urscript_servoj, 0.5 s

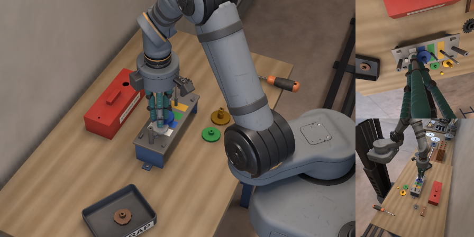R joints -44 74 31 113 -10 41 -70, 470 -61 121, 0 0 -100, 49 -87 0, 22. Torso joints 801. Base. Camera 70 694 1059, 28 -61 -74, -91 -42 0
servoj([-0.7760, 1.2988, 0.5456, 1.9809, -0.1811, 0.7089, -1.2208])
rq_move(211)
set_torso([0.801])
set_base([0.000, 0.000, 0.0000])

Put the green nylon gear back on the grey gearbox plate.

servoj([-0.7631, 1.2847, 0.4956, 1.9773, -0.1984, 0.7714, -1.2370])
rq_move(202)
set_base([0.000, 0.000, 0.0001])
